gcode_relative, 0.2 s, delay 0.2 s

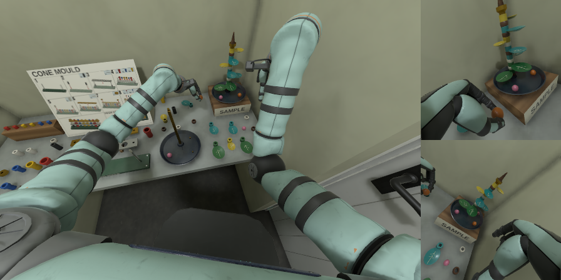R 551 -103 273, 0 0 -100, 100 0 0, 61, tips 13 -11 103, 13 89 104, 5 37 62. L 639 126 149, 2 -47 -88, -100 -4 -1, 7, tips 13 -24 104, 13 -51 106, 6 -37 55. Base. Camera 126 11 573, 55 8 -83, 12 -99 -1

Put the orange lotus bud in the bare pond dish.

T2 G91 G1 X-38.4 Y-17.1 Z2.8 A0.6 B-0.3 C3.3 S0.0
